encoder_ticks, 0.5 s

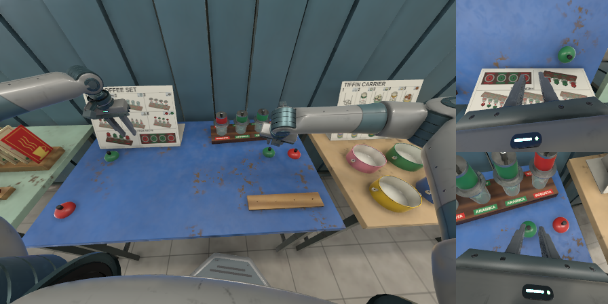R joints 90 32 -102 116 53 -85 103, 650 -144 100, 51 -12 -85, -23 -97 0, 36. L joints 101 70 -104 97 86 -78 -134, 601 524 133, 15 5 -99, -31 95 0, 36. Torso joints 680. Base. Head 7 49. Camera 133 11 602, 65 8 -75, 12 -99 0
3074,2411,883,3370,2649,1082,3216,36,3192,2848,859,3157,3031,1155,522,36,680,0,0,2048,2124,2603

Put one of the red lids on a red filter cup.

3069,2542,913,3188,2899,1184,2882,36,3134,2970,841,3106,2991,1252,455,36,680,0,0,2048,2124,2603
